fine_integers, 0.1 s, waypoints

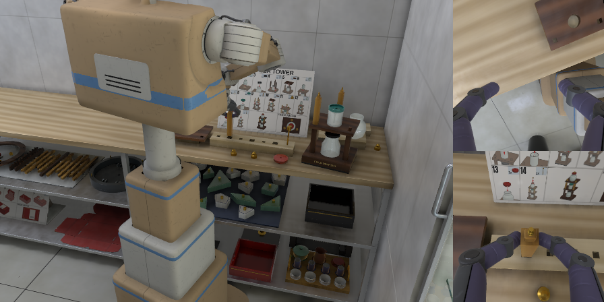R 472 17 146, 68 19 -70, 27 -96 0, 13, tips 0 -14 146, 0 15 146. L 323 332 257, 11 -1 -99, -8 -100 0, 73, tips 0 45 146, 0 -44 147. Base. Camera -851 -753 838, 75 44 -49, 51 -86 0
47208,1652,14552,-27813,-3819,-11570,1320,0,-1433,14550,0,1548,14640,32311,33235,25660,31250,-1254,1803,7303,0,4524,14600,0,-4438,14659,0,0,0

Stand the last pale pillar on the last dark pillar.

47367,-578,17552,-27860,-3664,-11550,0,0,1025,13245,0,-2164,12419,32254,33164,25706,31261,-1255,1806,7418,0,4631,14592,0,-4537,14651,-1,5,0
